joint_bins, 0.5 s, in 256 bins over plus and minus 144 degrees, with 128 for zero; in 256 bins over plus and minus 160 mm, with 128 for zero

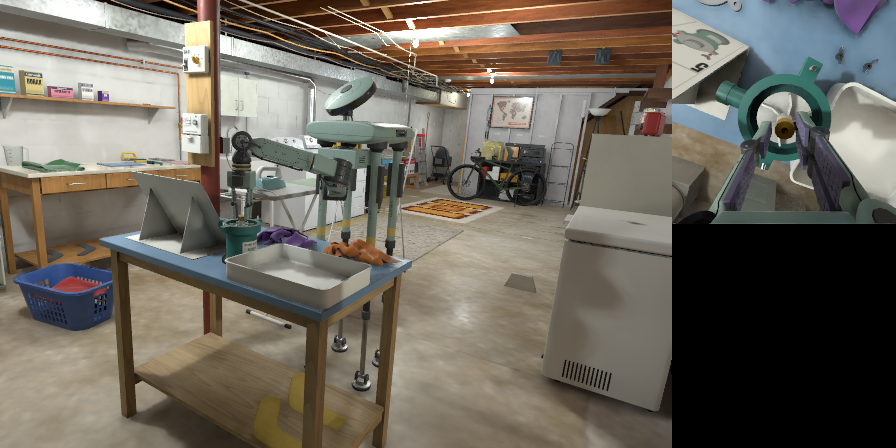R joints -39 106 78 78 76 105 114, 790 -22 168, 0 0 -100, -39 92 0, 31. Torso joints 587. Base. Camera 1850 999 478, -83 -50 -22, -53 85 5

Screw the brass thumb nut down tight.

127 131 132 128 124 125 72 66 128 128 128 128
